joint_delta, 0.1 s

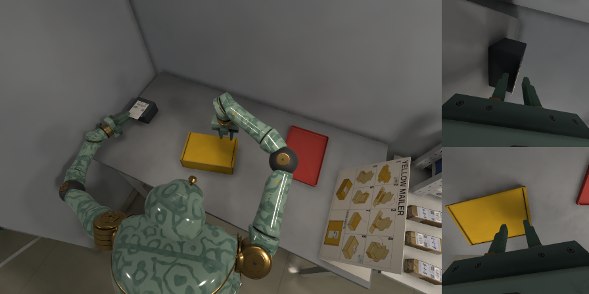R joints 135 16 -102 73 -103 114 19, 602 -78 185, 0 -1 -100, -1 -100 1, 34. L joints 67 65 -50 63 -31 39 -8, 726 482 75, 88 -45 -16, 15 -6 99, 30. Torso joints 144. Base. Camera 57 -181 1029, 50 12 -86, 17 -98 -4

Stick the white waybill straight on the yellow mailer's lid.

L518483491484486499508500 B500500500
